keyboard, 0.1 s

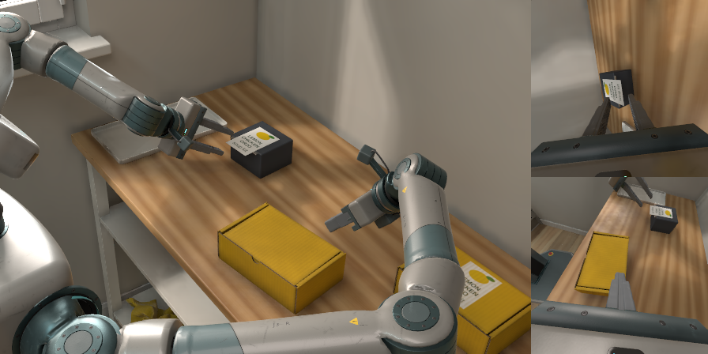R 161 880 1058, -46 77 45, 71 0 71, 0. L -76 921 1407, 61 58 54, -43 81 -39, 42. Base. Camera 1034, 2 59 81, 100 -3 0

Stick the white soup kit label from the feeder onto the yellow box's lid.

L> d1 f1 w1
